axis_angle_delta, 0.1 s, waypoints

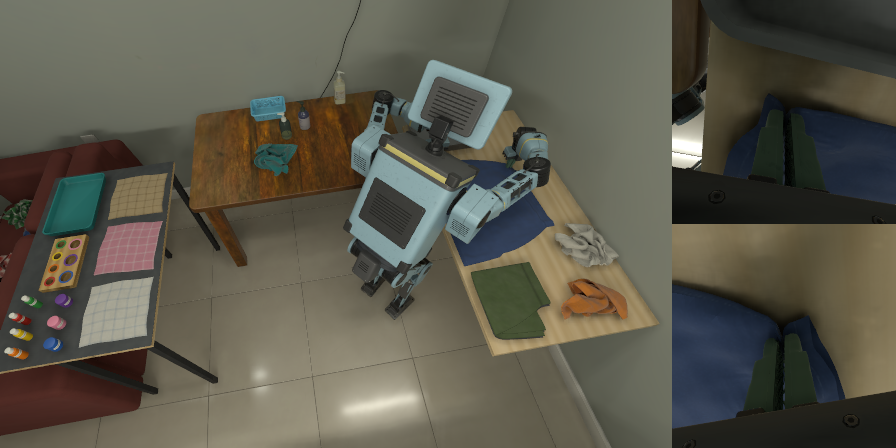R 660 -184 827, 1 0 -100, 79 -61 0, 4. L 436 131 841, 1 1 -100, 80 -60 1, 4. Base. Camera -828 -426 2207, 38 40 -83, 68 -73 -4

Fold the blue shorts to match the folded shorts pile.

right position: -0.3 -0.3 1.8; rotation: -0.13 0.06 0.99 0.8; gripper: 0.5
left position: -0.6 -0.9 3.4; rotation: -0.37 0.67 0.64 0.7; gripper: 0.0
base: 0.0 0.0 0.0
